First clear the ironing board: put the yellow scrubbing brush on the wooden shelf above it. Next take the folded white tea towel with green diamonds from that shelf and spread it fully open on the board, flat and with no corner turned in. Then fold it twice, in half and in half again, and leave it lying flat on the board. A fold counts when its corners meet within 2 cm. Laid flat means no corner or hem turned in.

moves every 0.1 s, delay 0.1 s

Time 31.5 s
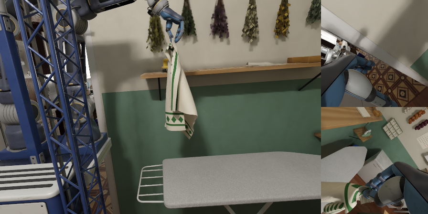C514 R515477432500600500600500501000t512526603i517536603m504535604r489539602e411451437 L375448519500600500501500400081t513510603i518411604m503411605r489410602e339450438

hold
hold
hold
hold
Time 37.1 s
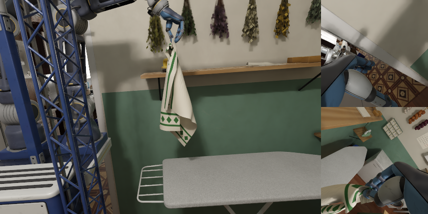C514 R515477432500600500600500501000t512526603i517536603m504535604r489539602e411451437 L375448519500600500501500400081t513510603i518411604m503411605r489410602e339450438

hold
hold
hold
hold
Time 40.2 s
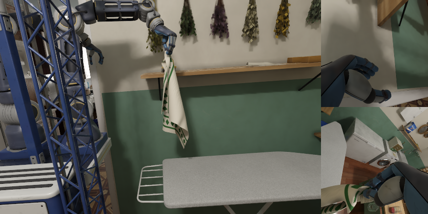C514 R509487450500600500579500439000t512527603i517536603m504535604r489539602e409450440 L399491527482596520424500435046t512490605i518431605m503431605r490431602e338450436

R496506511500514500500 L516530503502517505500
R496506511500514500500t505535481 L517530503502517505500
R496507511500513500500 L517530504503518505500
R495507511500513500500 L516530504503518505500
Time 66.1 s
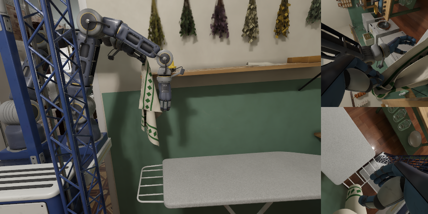C514 R501546453492576565498565424040t513513605i518565606m503566606r489566602e431455440 L475492474572563530461500592000t510461603i518460605m502456607r491462600e353463481

hold
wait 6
R500499496502500498500 L503500498
R502500492505499496500 L506502498
R504501487510498495500 L511503497
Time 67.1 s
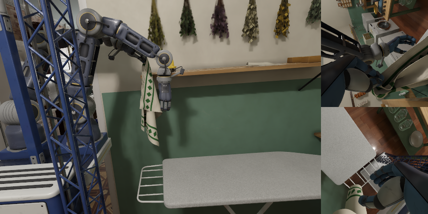C514 R502546452493574567500567426040t513513605i518565606m503566606r489566602e431455440 L476492473572563530461500592000t510461603i518460605m502456607r491462600e353463481

R506502483514498493500 L515503496
R507502481515498491500 L518503495
R507502480515497490500 L519504496
R508503480516497490500e509504480 L519505497
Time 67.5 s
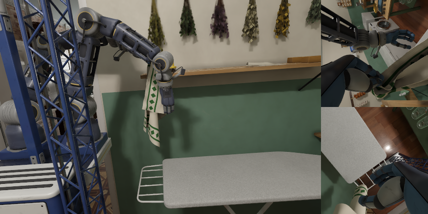C514 R505546445499557582512581443040t513513605i518565606m503566606r489566602e433455434 L485495473572563530461500592000t510461603i518460605m502456607r491462600e362466482

R507504482516497491500e513506480 L518505497
R506506485516498491500e516508485 L518505496
R506509488516497490500e520510489 L518505497
R506511490513496489500e521511490 L516504497
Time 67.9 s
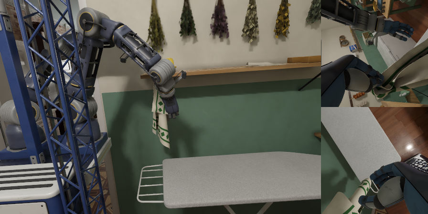C514 R509548439502538592524590462040t513513605i518565606m503566606r489566602e437458428 L492497472572563530461500592000t510461603i518460605m502456607r491462600e368469482

R505512493509494489500e520511491 L513504497
R504512496504491488500e517510493 L510503497
R504512499500489486500e515509497 L508503498
R504513501499488485500e513509497 L507502498
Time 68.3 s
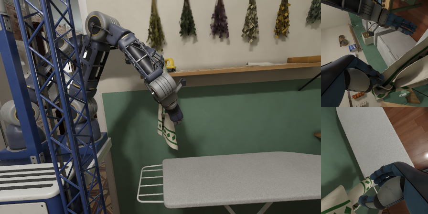C514 R511553437497528596543587476040t513513605i518565606m503566606r489566602e446462424 L498499471572563530461500592000t510461603i518460605m502456607r491462600e375472482

R503515502498488485500e512509494 L507502498
R502516503498489485500e512509492 L507503498
R502517505498489485500e514510496 L507503498
R502519506498489485500e517512499 L507503497
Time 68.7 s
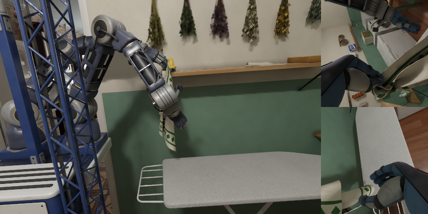C514 R512561439487532594565575484040t513513605i518565606m503566606r489566602e452466422 L502501471572563530461500592000t510461603i518460605m502456607r491462600e379474481

R502519507498489485500 L507502498
R501518507498488485500 L506503498
R501519507498488486500 L506503498
R502519507498489486500 L506502498
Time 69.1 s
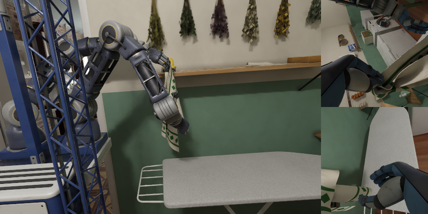C514 R513569442478538590582558495040t513513605i518565606m503566606r489566602e458471421 L505502471572563530461500592000t510461603i518460605m502456607r491462600e382476481

R502519507498489485500e517516501 L507503497
R502518507498489485500e518516502 L507503498
R502518507498488485500e516516497 L506503498
R501518507498488485500 L506503498
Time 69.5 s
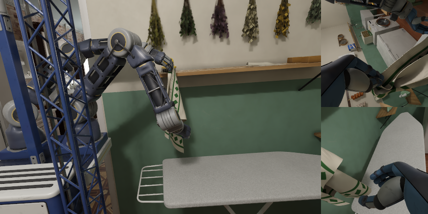C514 R515579446472547584593536511040t513513605i518565606m503566606r489566602e467480419 L509504470572563530461500592000t510461603i518460605m502456607r491462600e386479480

R501519507499489485500 L506504498
R501518507499489485500 L506503498
R501518506498489485500 L506502498
R501517507498489486500 L506503498
